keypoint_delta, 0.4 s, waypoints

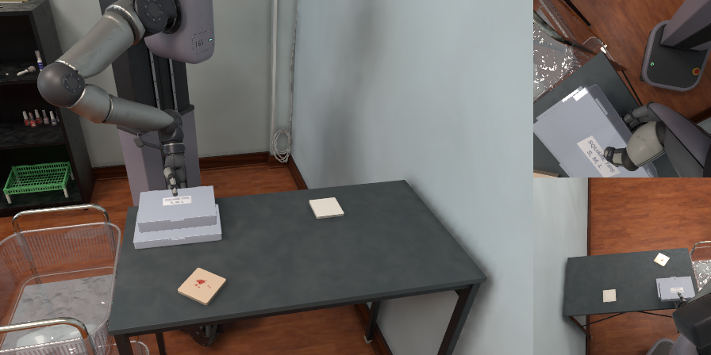R -232 630 878, 24 35 -91, -9 94 34, 30, tips 11 16 104, 17 59 105, 3 59 106, -11 60 102. Camera 676, 0 54 84, 100 -1 0

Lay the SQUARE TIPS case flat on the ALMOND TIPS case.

R500499498503498499500513507t500495501i500505500m500505500r500504500
